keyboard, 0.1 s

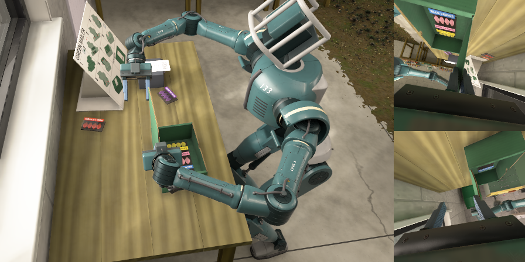R -186 924 1035, 6 54 -84, 100 0 7, 66. L -89 922 792, -16 53 83, -98 0 -19, 7. Base. Camera 1111, 2 73 69, 100 -3 0

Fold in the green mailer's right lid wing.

L> x2
